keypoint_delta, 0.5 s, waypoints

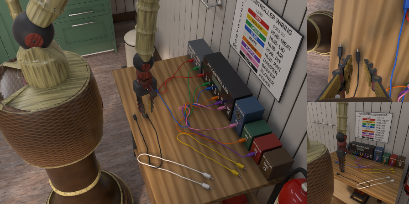R -58 1035 974, 0 100 0, 88 0 48, 28. Base. Camera 1088, -2 71 70, 100 3 0

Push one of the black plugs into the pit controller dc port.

R503525497499499500499500500 B500500500
